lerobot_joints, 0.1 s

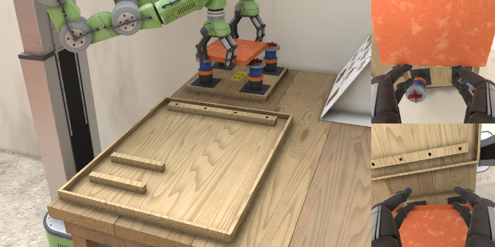R joints -30 17 74 21 123 145 -17, 533 59 976, -1 1 -100, -98 18 1, 84, tips 18 -50 147, 18 50 146, -18 50 147, -18 -51 147. L joints 12 14 69 35 106 164 84, 576 302 986, 0 0 -100, -99 17 0, 85, tips 18 51 146, 18 -50 146, -18 -50 147, -18 50 147. Torso joints 689. Base. Camera 1022 -1390 1515, -35 82 -46, 93 37 -5
{"right_j1.pos": -30.2, "right_j2.pos": 17.0, "right_j3.pos": 73.8, "right_j4.pos": 20.9, "right_j5.pos": 122.6, "right_j6.pos": 144.9, "right_j7.pos": -17.1, "right_grip.pos": 67, "right_thumb_x.pos": 18.4, "right_thumb_y.pos": -50.3, "right_thumb_z.pos": 146.8, "right_index_x.pos": 18.4, "right_index_y.pos": 50.1, "right_index_z.pos": 146.4, "right_middle_x.pos": -18.4, "right_middle_y.pos": 50.2, "right_middle_z.pos": 146.7, "right_ring_x.pos": -18.4, "right_ring_y.pos": -50.7, "right_ring_z.pos": 146.6, "left_j1.pos": 12.5, "left_j2.pos": 14.1, "left_j3.pos": 68.9, "left_j4.pos": 35.4, "left_j5.pos": 106.0, "left_j6.pos": 163.8, "left_j7.pos": 83.6, "left_grip.pos": 67, "left_thumb_x.pos": 18.3, "left_thumb_y.pos": 50.9, "left_thumb_z.pos": 146.1, "left_index_x.pos": 18.4, "left_index_y.pos": -50.2, "left_index_z.pos": 146.2, "left_middle_x.pos": -18.4, "left_middle_y.pos": -49.8, "left_middle_z.pos": 146.9, "left_ring_x.pos": -18.4, "left_ring_y.pos": 49.9, "left_ring_z.pos": 146.9, "t1.pos": 689.0, "forward.pos": 0.0, "left.pos": 0.0, "turn_left.pos": 0.0}

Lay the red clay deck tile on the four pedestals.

{"right_j1.pos": -30.9, "right_j2.pos": 18.2, "right_j3.pos": 73.0, "right_j4.pos": 21.8, "right_j5.pos": 123.7, "right_j6.pos": 145.1, "right_j7.pos": -15.3, "right_grip.pos": 67, "right_thumb_x.pos": 18.4, "right_thumb_y.pos": -51.0, "right_thumb_z.pos": 146.7, "right_index_x.pos": 18.4, "right_index_y.pos": 50.5, "right_index_z.pos": 146.4, "right_middle_x.pos": -18.4, "right_middle_y.pos": 46.7, "right_middle_z.pos": 146.5, "right_ring_x.pos": -18.4, "right_ring_y.pos": -56.4, "right_ring_z.pos": 145.2, "left_j1.pos": 11.5, "left_j2.pos": 13.4, "left_j3.pos": 70.6, "left_j4.pos": 34.2, "left_j5.pos": 106.8, "left_j6.pos": 165.5, "left_j7.pos": 82.7, "left_grip.pos": 70, "left_thumb_x.pos": 22.2, "left_thumb_y.pos": 56.5, "left_thumb_z.pos": 145.6, "left_index_x.pos": 18.4, "left_index_y.pos": -46.6, "left_index_z.pos": 146.3, "left_middle_x.pos": -18.4, "left_middle_y.pos": -50.1, "left_middle_z.pos": 146.9, "left_ring_x.pos": -18.4, "left_ring_y.pos": 50.2, "left_ring_z.pos": 146.9, "t1.pos": 689.6, "forward.pos": -0.2, "left.pos": 0.2, "turn_left.pos": 0.1}
